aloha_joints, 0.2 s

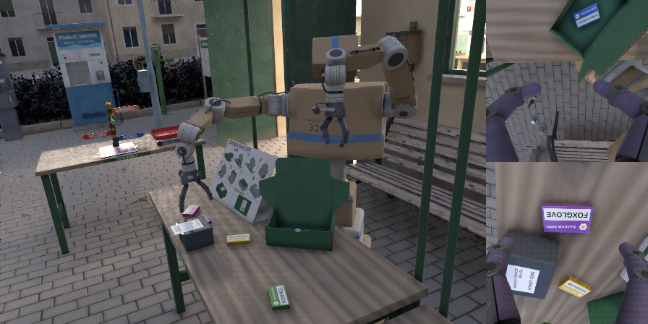R joints 101 50 -124 56 -66 26 -52, 448 -509 145, 6 12 -99, -88 48 1, 126, tips 0 -72 146, 0 72 146. L joints 144 -7 -118 78 -67 53 -142, 397 54 412, 10 0 -99, -70 -71 -7, 59, tips 0 38 138, 0 -38 139. Torso joints 504. Base. Camera 1660 247 800, -87 -38 -33, -37 92 -8
[2.517, -0.119, -2.064, 1.356, -1.178, 0.919, -2.471, 0.47, 0.000, 0.038, 0.138, 0.000, -0.038, 0.139, 1.766, 0.874, -2.165, 0.976, -1.159, 0.458, -0.916, 1.00, 0.000, -0.072, 0.146, 0.000, 0.072, 0.146, 0.504, 0.000, 0.000, 0.000]

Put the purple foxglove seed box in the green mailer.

[2.519, -0.119, -2.061, 1.359, -1.179, 0.919, -2.468, 0.47, 0.000, 0.039, 0.138, 0.000, -0.038, 0.139, 1.678, 0.869, -2.147, 0.967, -1.073, 0.430, -0.914, 1.00, 0.000, -0.072, 0.146, 0.000, 0.072, 0.146, 0.504, 0.000, 0.000, 0.000]
